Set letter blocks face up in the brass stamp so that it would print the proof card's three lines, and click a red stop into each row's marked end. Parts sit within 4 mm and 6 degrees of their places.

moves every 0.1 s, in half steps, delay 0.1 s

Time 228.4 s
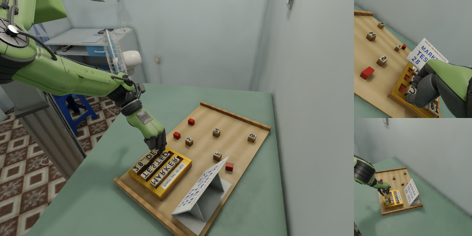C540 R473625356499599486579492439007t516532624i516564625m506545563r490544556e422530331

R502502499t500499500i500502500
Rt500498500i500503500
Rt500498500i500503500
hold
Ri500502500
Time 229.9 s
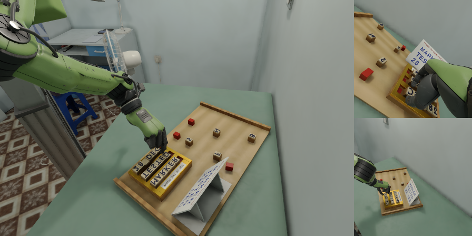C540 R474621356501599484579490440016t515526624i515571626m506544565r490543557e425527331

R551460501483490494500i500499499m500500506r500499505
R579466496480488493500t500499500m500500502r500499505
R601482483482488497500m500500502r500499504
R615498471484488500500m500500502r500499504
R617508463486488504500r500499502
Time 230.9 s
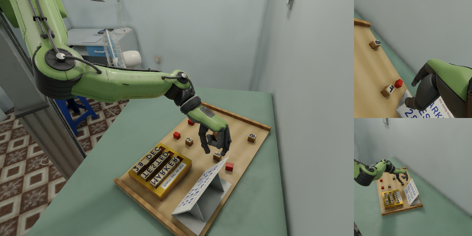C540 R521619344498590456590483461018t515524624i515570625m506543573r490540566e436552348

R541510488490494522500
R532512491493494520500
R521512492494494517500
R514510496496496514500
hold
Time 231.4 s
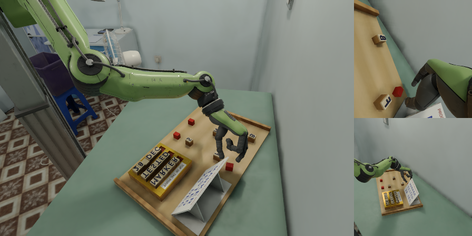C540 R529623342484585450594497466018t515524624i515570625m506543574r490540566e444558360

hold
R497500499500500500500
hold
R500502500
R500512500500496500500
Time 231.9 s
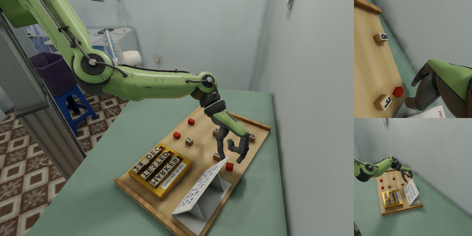C540 R529623341484585450594498466018t515524624i515570625m506543574r490540566e445558361

R499522498503492501500
R499526498503494501500
R500524500504498500500
R500522500504500500500
R500518500t500503500i500497500
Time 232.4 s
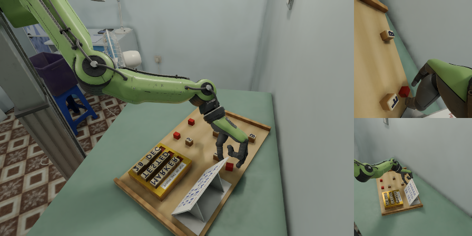C540 R529629341485586452595499469018t515524624i515570625m506543574r490540566e444560362

R500512500503500501500t500504500i500491500
R500506500
R500502500t500503500i500496500
Rt500503500i501497500
Rt500502499
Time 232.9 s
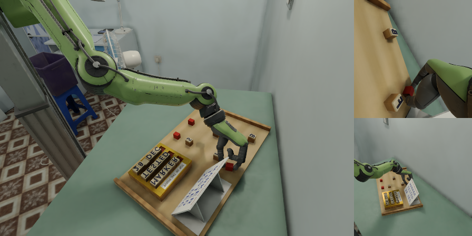C540 R529631341485587453595500469010t515528624i515563625m506543574r490540566e445560364

Rt500508498i501490497m500500498r500500498
Rt501514496i502485495m500500497r500500497
Rt501515496i502484494m500500497
R498498501t502516496m500500497r500500497
R498484501497500499500m500500497r500500497
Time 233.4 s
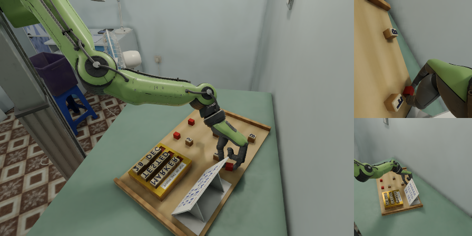C540 R529631341485587452595500469008t515529624i516561625m507544571r490540563e445560363

R497468502495500499500t502516495m500500497
R489454509494504497500m500500497r500500497
R473446518494512497500
R448446526494520494500m500500497r500501497
R423454531495524491500
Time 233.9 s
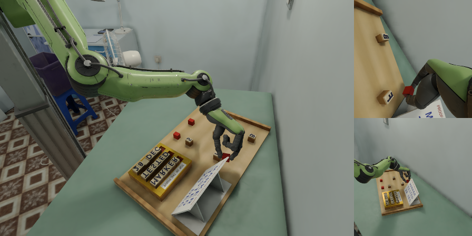C540 R523619345484585449592495462008t515529624i516561625m507544567r490541559e440556355

R407462523495524491500m500500497r500501498
R402472515493524492500
R408488509495522496500
R418504506498518497500m500501498r500501499
R438518504502514499500
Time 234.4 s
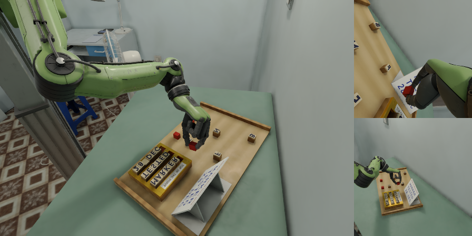C540 R498613348480584449582486445008t515530624i516561625m507544564r490542556e430551345

R454522501502512499500
R475516501503508501500
hold
hold
hold
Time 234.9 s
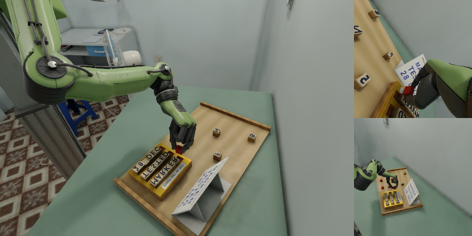C540 R492617348478584451579487440008t515530624i516561625m507545562r490543556e427552344

hold
R500504500
R500512500e500510500
R500512500e501512497
Re501508497
hold
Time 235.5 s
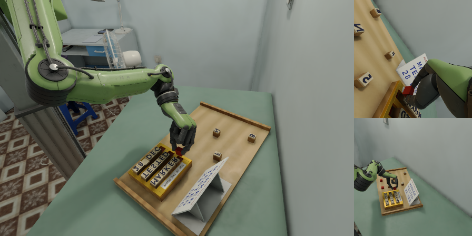C540 R492619348477584451579487440008t515530624i516561625m507545562r490543556e427554345

hold
R499510498502502499500
R497520495503506498500
R495522496
R498518497503502501500
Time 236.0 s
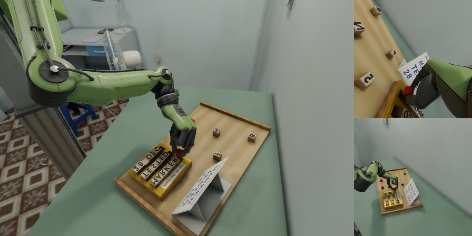C540 R491621347477585453578487438008t515530624i516561625m507545562r490543556e426555346

R499512498
R497508499
R497504502502500499500
R496504505
R496502505
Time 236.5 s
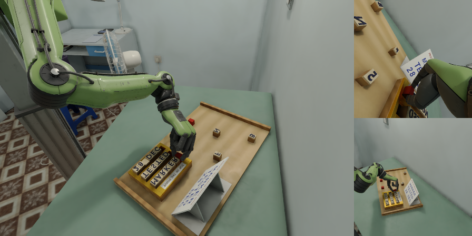C540 R491624347476586455577489438008t515530624i516561625m507545562r490543556e426556346

R496502505
R499502503500502500500
R501504502
R503504501500500500500
R503504501
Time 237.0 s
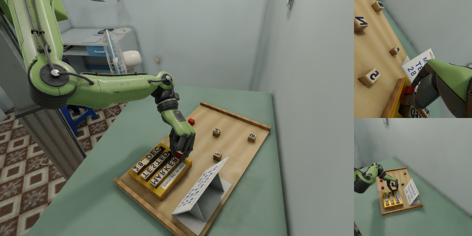C540 R491625348476586456577489437008t515530624i515562625m507545562r490543556e426556346

hold
Rt504515496i503484495
hold
hold
Rt502507498i501492497
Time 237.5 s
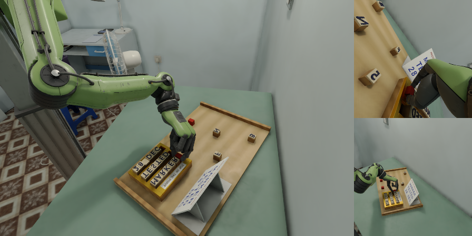C540 R491625348476587456577490437008t515530624i516562625m507545562r490543556e426557347

Rt499500500i499500500
Rt500498500i499501500
Rt500497500i500502500
Rt501497500i500502500
hold
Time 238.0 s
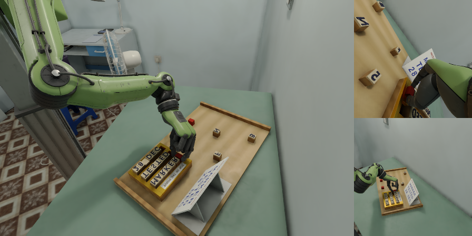C540 R491625348476587456577490437011t513528624i515564625m507545562r490543556e426557347

Rt501498500i500501500
Rt501498500
hold
R500492500t501498500
R501484502496498498500t501496501i500502500
R502470511497498495500t501498501i500503500m500499504r500499503
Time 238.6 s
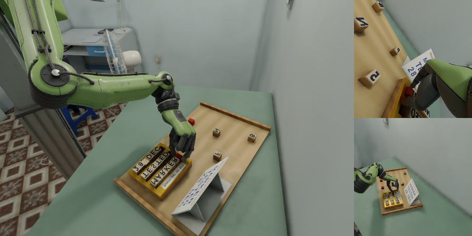C540 R491623348477586455577488438015t515525624i515566625m507545562r490543556e426556346

R502460524500496488500i500503500m500498507r500498506
R501462541508494482500i500503500m500499509r500497507
R496472553516494479500r500499506
R489494562523494480500m500500502r500500504
R482512566531494482500m499500502r500500503
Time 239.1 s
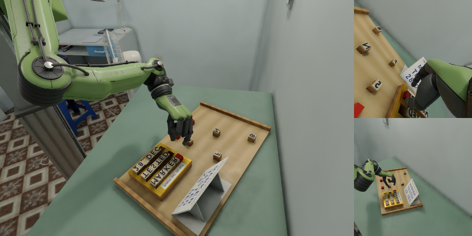C540 R491616360493593464578483440018t515524624i515570625m507543571r490540564e425551342

R479522563533494485500m499500502r500500502
R481524559532496488500
R486522547527498491500m500501502
R488520535522498494500
R495512519514498496500
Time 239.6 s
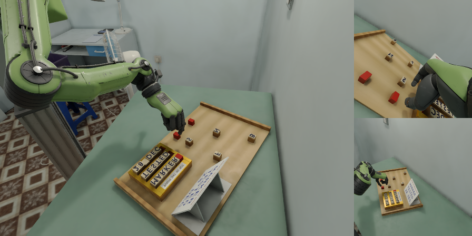C540 R487622374503600491579492439018t515524624i515570625m506544574r490540566e419552341

hold
R498502501500500500500
hold
R501502502500502500500
R507512508501506502500
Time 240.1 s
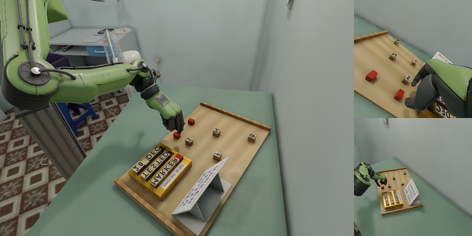C540 R487623376504600493579493439018t515524624i515570625m506544574r490540566e418552341

R511524515502508503500
R510526513503504505500
R506524506502502503500
R504520502
R501518502503500501500t500504500i500496500
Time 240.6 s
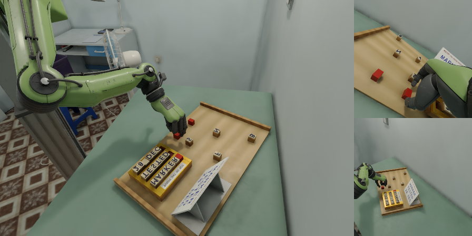C540 R488629378500600495576497436018t515524624i515570625m506544574r490540566e417560347

R500512500t500505500i500495500
R500508500500500500500t500505500
Rt500504500i500495500
Rt500504500i500495500
Rt499500500i500499500
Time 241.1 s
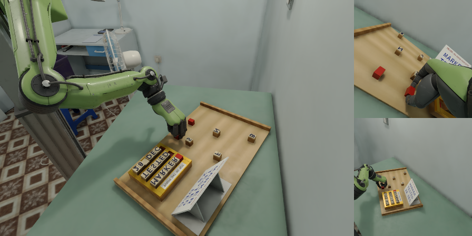C540 R488631378499600496576498435010t515530625i516564626m506544574r490540566e416561348

Rt500506498i500494498m500500499r500500499
Rt501513496i502488496m500500497r500500497
Rt502517494i502484494
R500498500t502516495m500500497r500500497
R498484501i502484495m500500497r500500497
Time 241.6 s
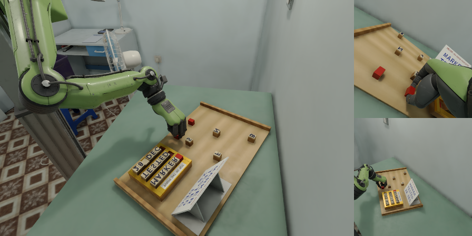C540 R488631378499600496576498436007t515531624i515563625m506544571r490540563e416561348

R497470499495500496500m500500497
R494456490495500491500m500500497r500500497
R489448476496502489500m500500497r500500497
R484452461495504484500
R486460448497504483500m500500497r500501497
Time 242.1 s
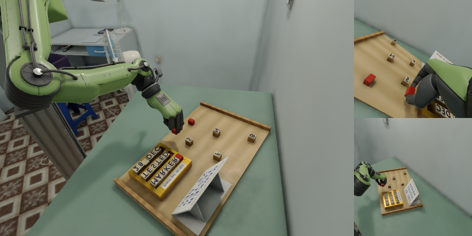C540 R487620373508599493575489435007t515531624i515562625m506544567r490540559e420547338

R492468442496502486500
R497478442494500490500m500500497
R493498444495496496500t501516495r500501499
R489514449496494505500
R488520459497496506500e542458508
